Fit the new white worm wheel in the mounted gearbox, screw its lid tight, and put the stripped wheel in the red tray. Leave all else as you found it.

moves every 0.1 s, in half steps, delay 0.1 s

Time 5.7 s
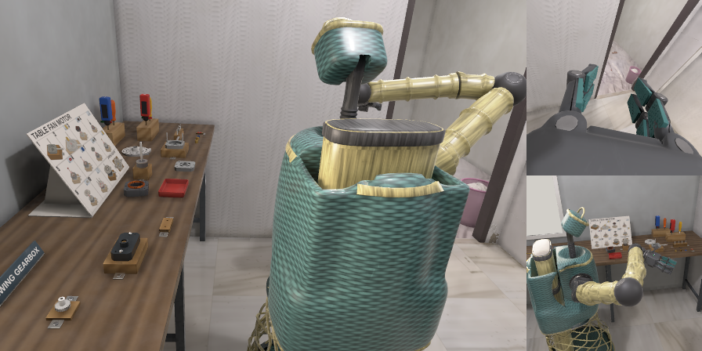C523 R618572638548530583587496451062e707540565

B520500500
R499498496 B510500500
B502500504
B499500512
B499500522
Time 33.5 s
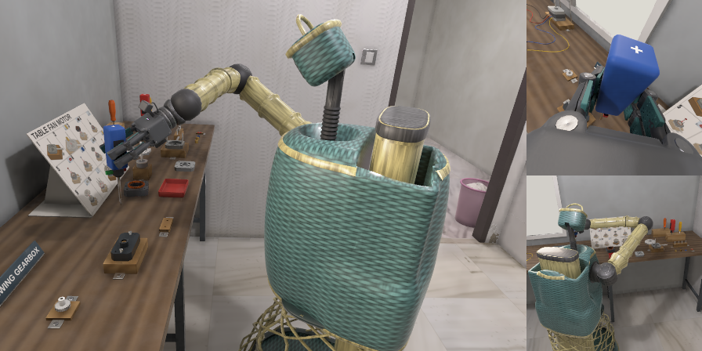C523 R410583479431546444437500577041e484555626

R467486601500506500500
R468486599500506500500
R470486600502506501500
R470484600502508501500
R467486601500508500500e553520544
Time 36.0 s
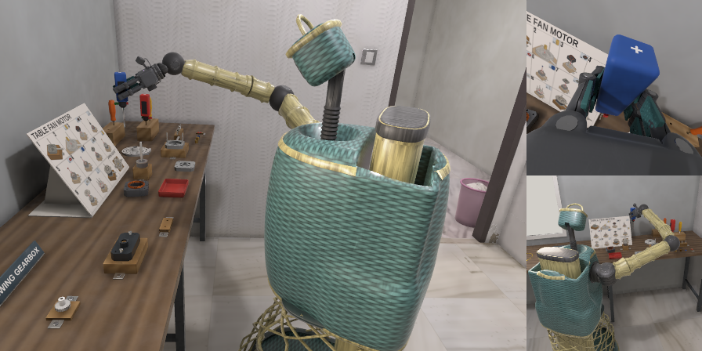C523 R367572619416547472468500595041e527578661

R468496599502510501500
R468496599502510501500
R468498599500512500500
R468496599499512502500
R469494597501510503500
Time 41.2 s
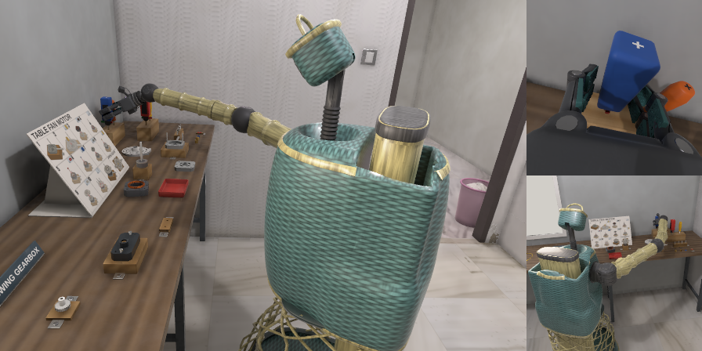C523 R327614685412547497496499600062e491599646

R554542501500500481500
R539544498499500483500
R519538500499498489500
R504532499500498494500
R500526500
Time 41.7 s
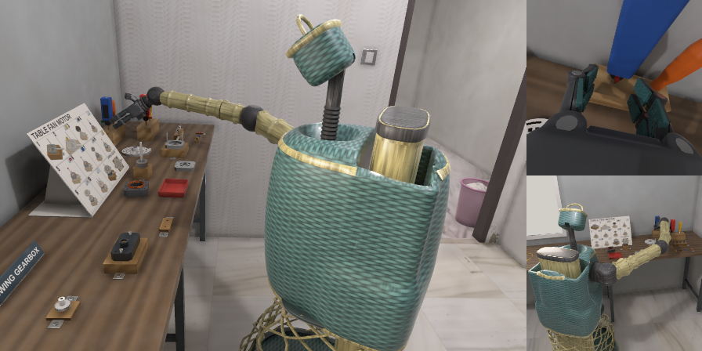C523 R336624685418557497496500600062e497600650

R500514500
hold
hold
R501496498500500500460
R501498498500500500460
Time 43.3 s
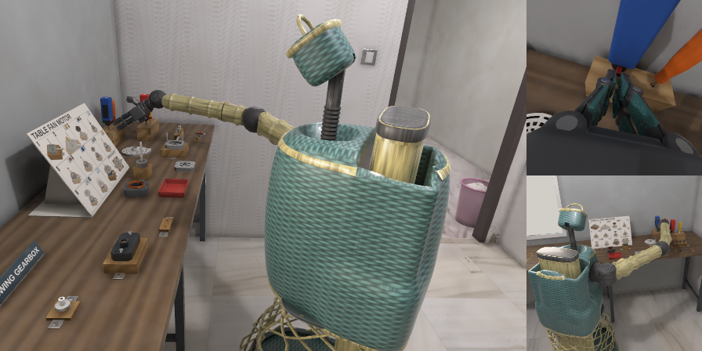C523 R339626685418557497496500600007e501601653

hold
R501506498501500498500
hold
hold
R500502500501500498532
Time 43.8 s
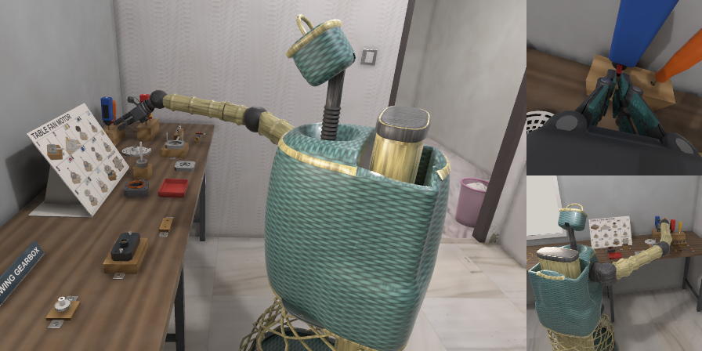C523 R339626685418557497496500600007e501601653

R500500500
hold
R503496499
R518492497
R535486497
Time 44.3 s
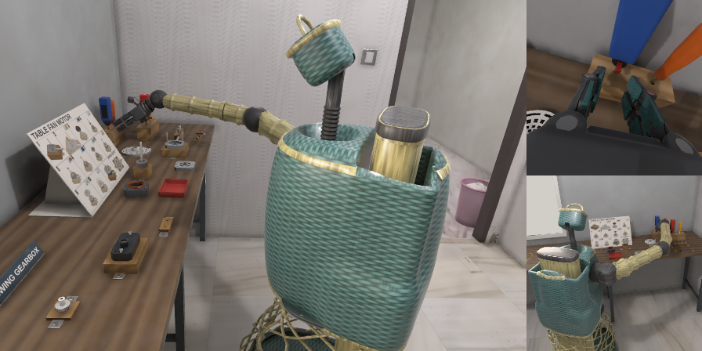C523 R339626685418557497496500600039e503600654

R545472483
R548462463500498500500
R549454440500494500500
R550456424501492498500
R544464411499488497500e549488518
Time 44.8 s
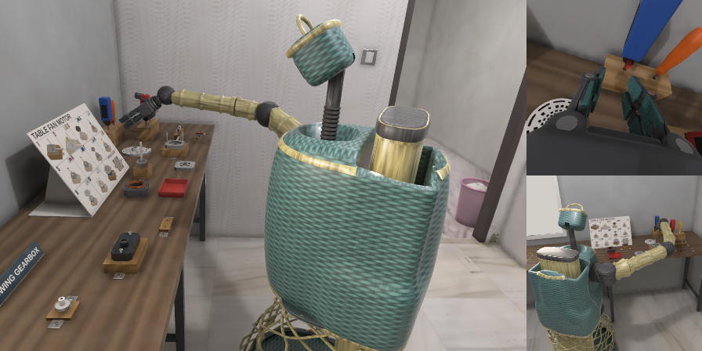C523 R352618676418557496494499600039e519593661

R536472402499482497500e534498513
R529482398501478498500e527496509
R526484393501478498500e517494506
R524482392501478498500
R524482392501478498500
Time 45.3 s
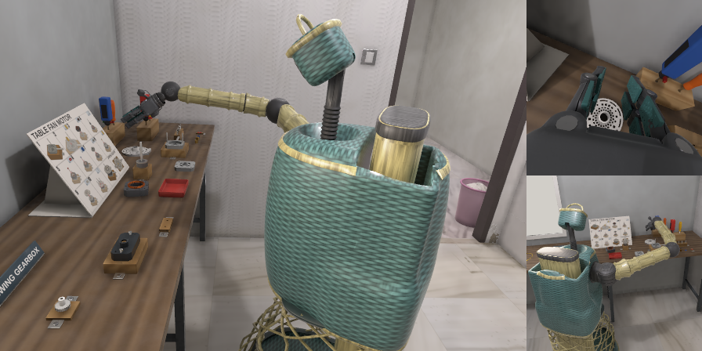C523 R361611650420558483478499598039e526592663

R524484392499476497500
R525484390499476497500
R524484392501478498500
R524484392501478498500
R526484393501478498500
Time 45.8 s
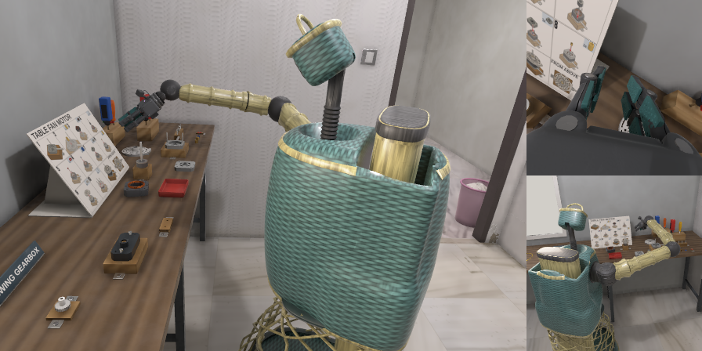C523 R368607621426559468460499591039e527589663

R526484393501478498500
R526484395499478497500
R526486395499478497500
R526490395501478498500e476498490
R528492394501480498500e474498489
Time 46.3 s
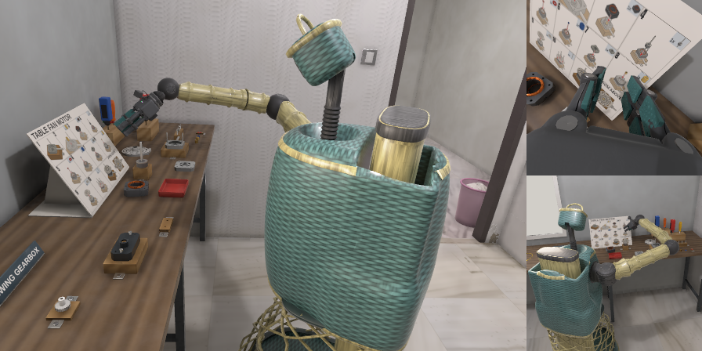C523 R375603592435561454442499582039e523587661

R530496394501482498500e476496490
R530496396501482498500
R531498397501484498500
R531502397500484500500
R533504397500484500500
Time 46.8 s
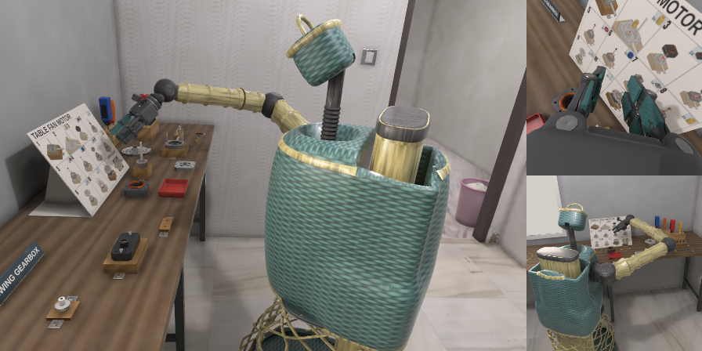C523 R383602564443562445430499572039e516585658

R533506397501486498500
R533508397501488498500
R535510398500488500500
R537512400500488500500
R537514400501488498500e459492476
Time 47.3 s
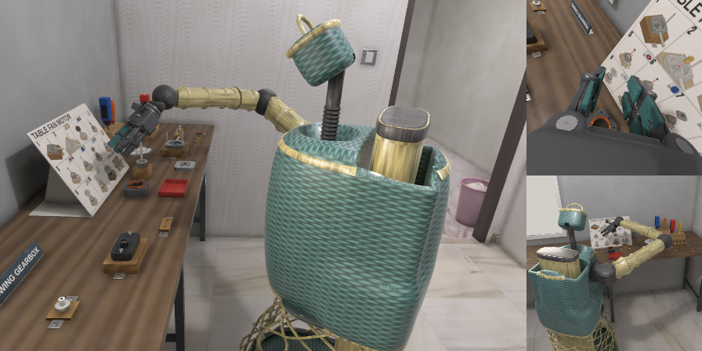C523 R393604536451562439422499563039e507580653

R534514402501488498500
R537516400500488500500
R537516400500490500500
R537516400501490498500
R537516400501490498500
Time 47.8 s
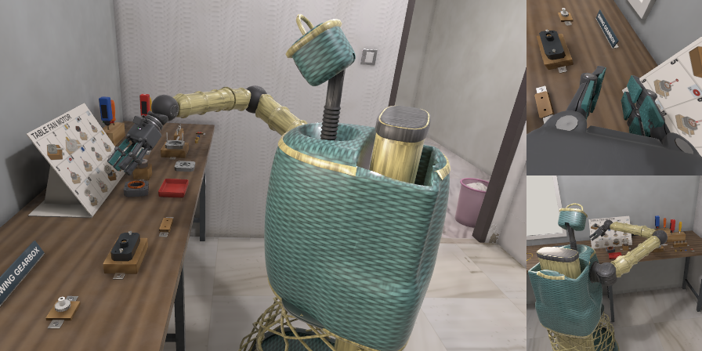C523 R402608509458563435416499554039e494576643

R537516400500490500500
R538514401500490500500
R537514400500490500500e444490446
R537516400500490500500e443490442
R537518400501488498500
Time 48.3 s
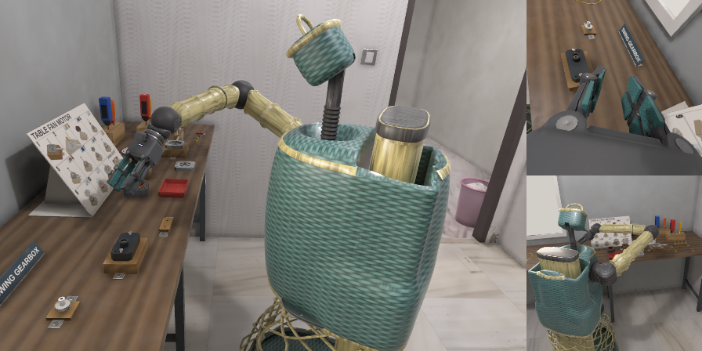C523 R412613481464564432411499546039e479571629

R537514400501488498500
R535514404500490500500
R531516418500492500500
R526516433500494500500
R515520459500496500500
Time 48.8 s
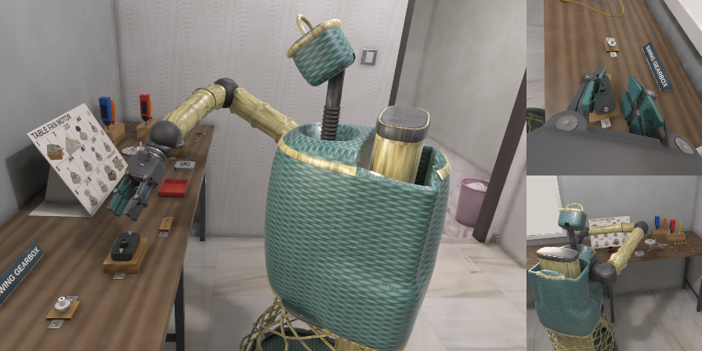C523 R421617456471565429408500538039e466567612

R507522483
R503514497
R500506500
hold
R500500500
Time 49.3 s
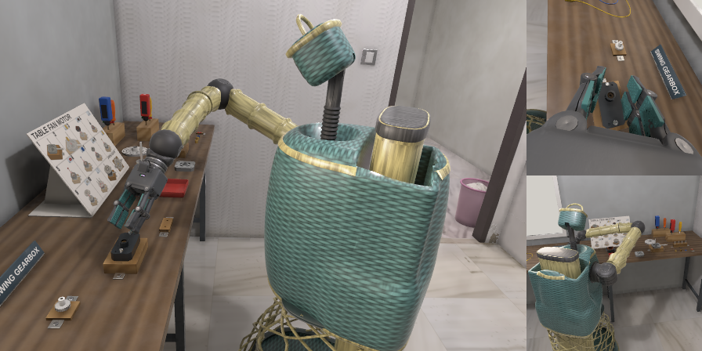C523 R423621452472565429407500537039e465568610

hold
hold
R499500502
R499502502
hold
hold
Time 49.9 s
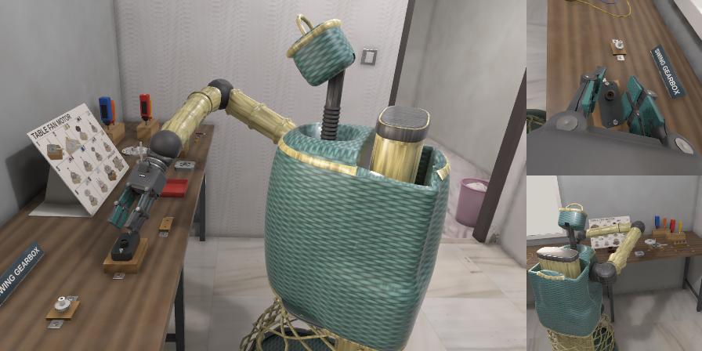C523 R423621453472565429407500537039e465568610

hold
R496512492
R492522485
R492528485
R495524490
R499520496
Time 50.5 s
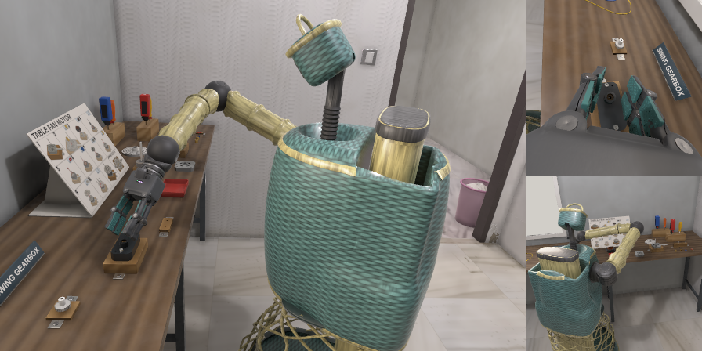C523 R422626450472565429407500537039e462570607

R501516498
hold
R500502500
R500500500500500500461
hold
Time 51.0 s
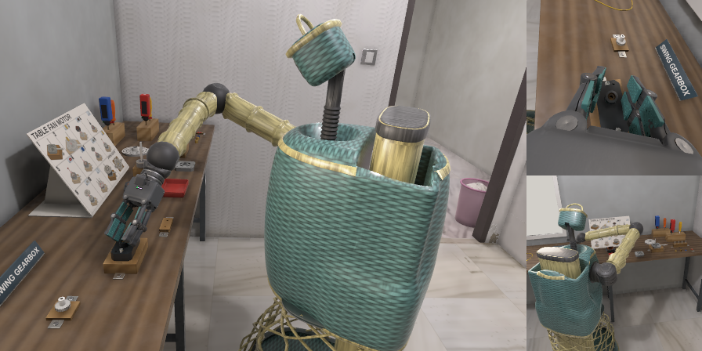C523 R421628450472564429407500537039e461571607

hold
hold
hold
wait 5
R500492500
R501484498
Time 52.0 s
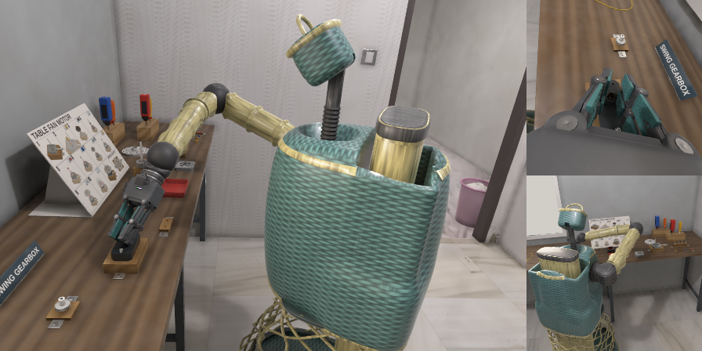C523 R421628450472565429407500537019e462571607

R501476498
R500470500e505492504
R500468500
R500470500
R500480500
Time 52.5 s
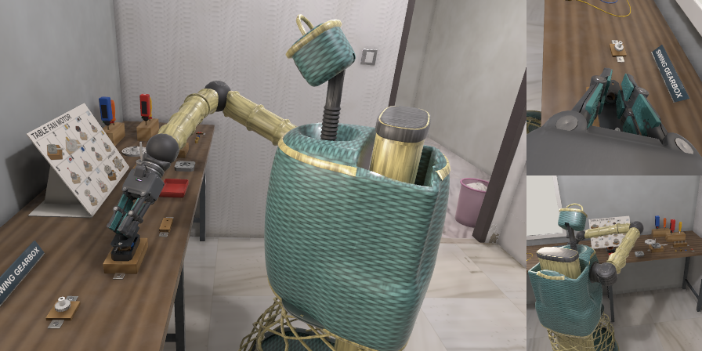C523 R421621450472565429407500537019e463568607

hold
hold
hold
hold
R507496479
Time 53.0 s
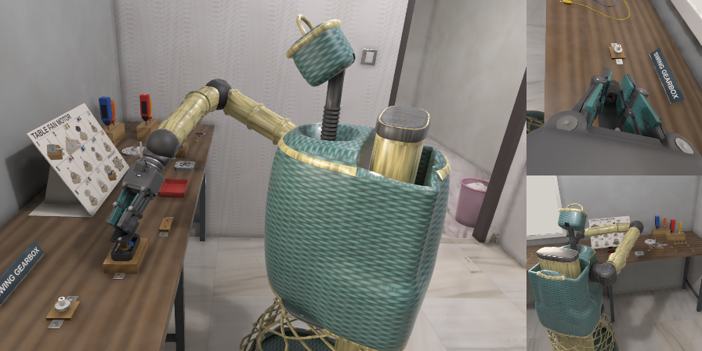C523 R421619450472564429407500537019e463567607

R514492458
R524494434
R528498419
R533500410
R535504406
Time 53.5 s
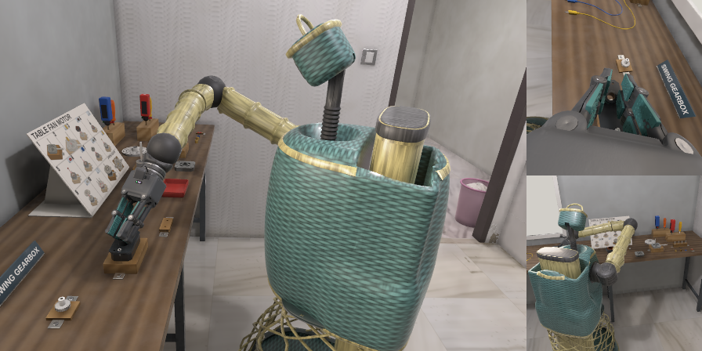C523 R428618432472565429407500537019e456562591

R534510408
R530520415
R521536442e470530442
R512550470e476542471
R503556490
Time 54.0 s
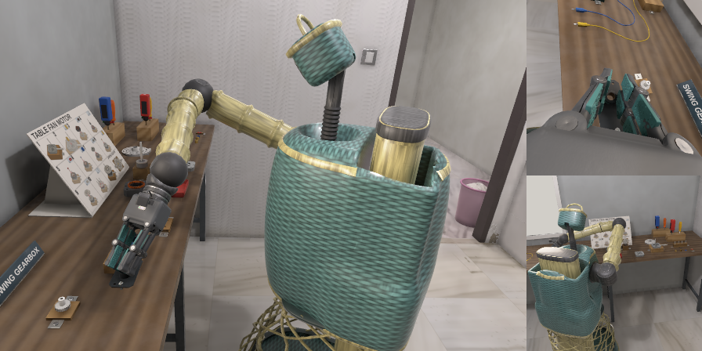C523 R434626413472565429407500537019e448566572

R501552498
R503546499
R502540501
R500530500
R499518502
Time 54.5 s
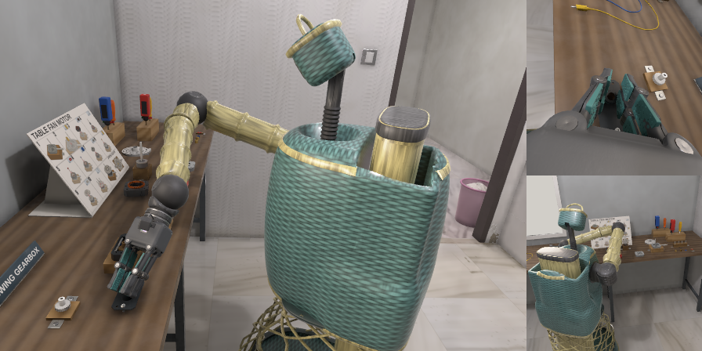C523 R434638412472564429407500537019e445575571

R499516502
R499516502
R500510500
hold
hold
R500502500500500500520
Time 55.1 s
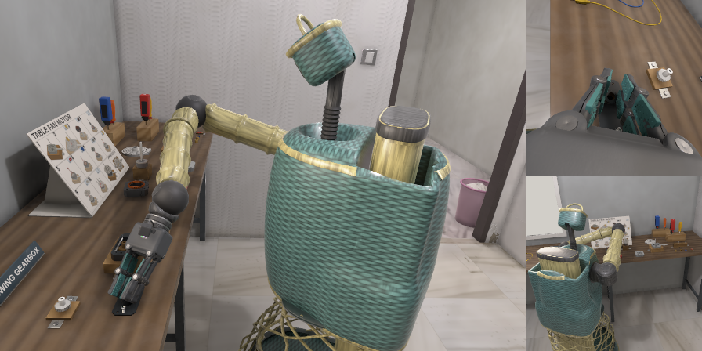C523 R434640413472564429407500537019e445577571

hold
hold
R500496500
R500482500
R499468502
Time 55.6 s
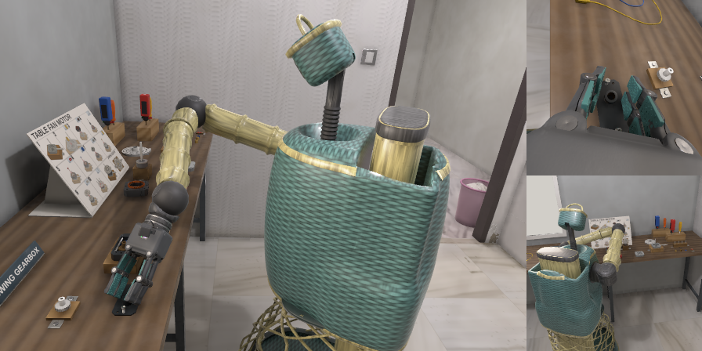C523 R434640413472564429407500537040e445576571

R498454508
R496444518
R491430533
R486426550500500500496e535448555
R478446573e537470575
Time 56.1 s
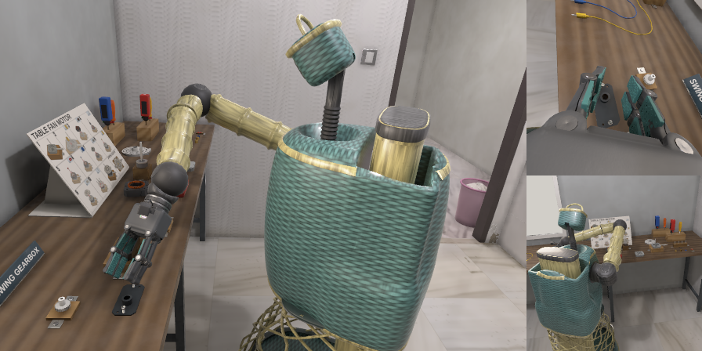C523 R433625418471564429407500537040e451563579

R473474590500498500496
R470492598
R472498598
R473500590
R476502574
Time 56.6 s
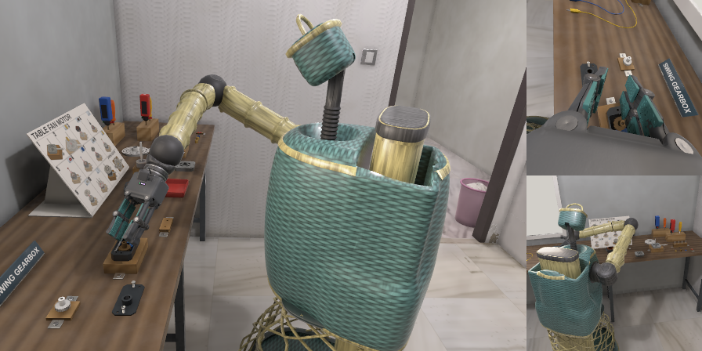C523 R426620443472564429407500536033e462563604

R485510548
R492518525501502498497
R498514508
R500504500502500501500
hold
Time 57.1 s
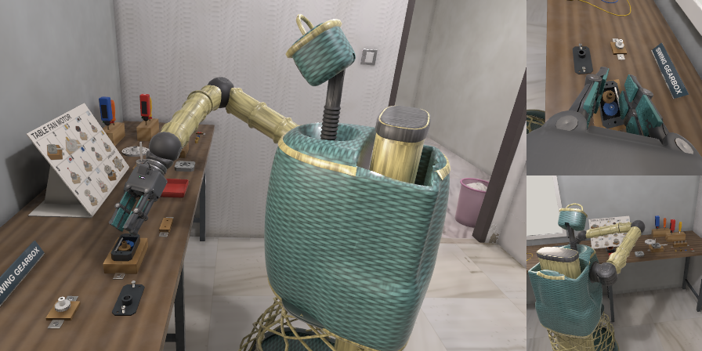C523 R423622453472564429407500537030e465566610

R500500500500500500500
R500500500
hold
hold
R497510491e490512492
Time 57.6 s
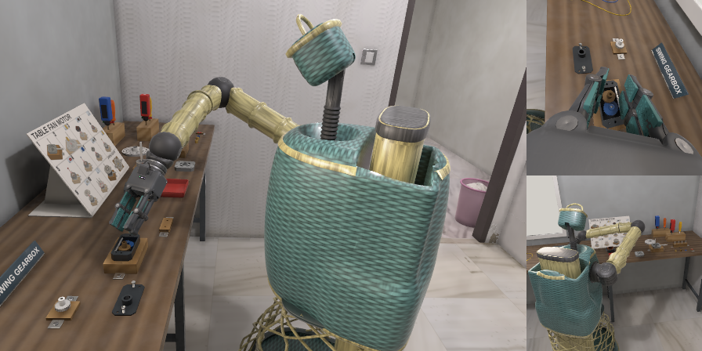C523 R423622453472564429407500537030e465566610

R493522483
R492526485
R495524490
R499520497
R500516500
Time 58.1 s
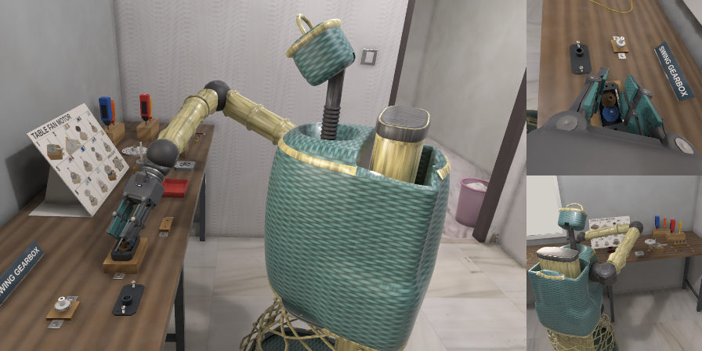C523 R421628450472564429407500537030e462570607

R500508500
hold
hold
R501500498500500500470
hold
hold
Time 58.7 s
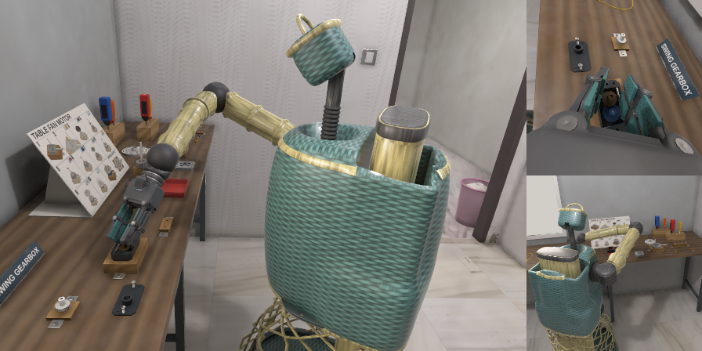C523 R421629450472564429407500537026e461570607

hold
hold
hold
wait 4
R500490500
R501478498
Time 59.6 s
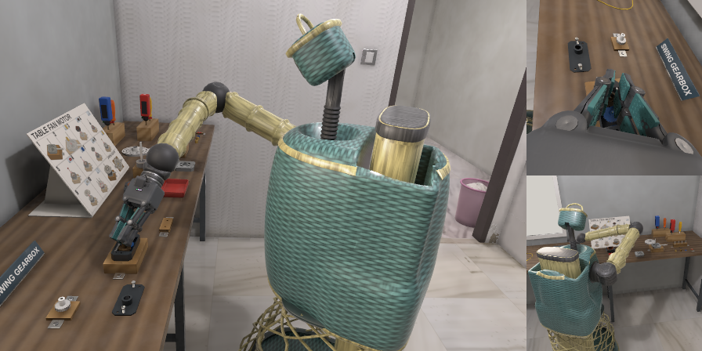C523 R421629450472564429407500537011e462570607

R500470500
R501468504
R501466523
R504468547500502500500
R505476575500506500500
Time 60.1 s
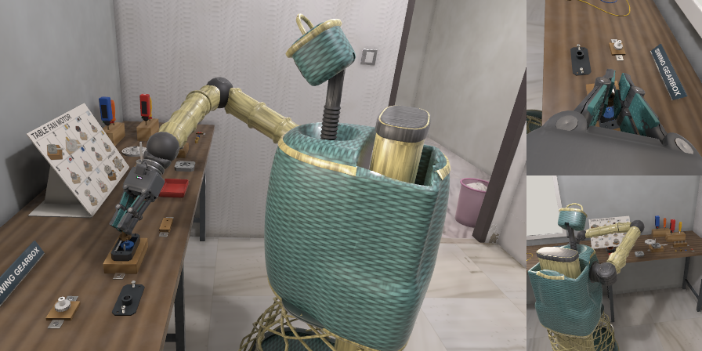C523 R422620455471564429407500537011e466565612

R505486594500510500500
R505494601500512500500e568508583
R507498603500514500500e571512580
R507500607500516500500
R507500607501518498500
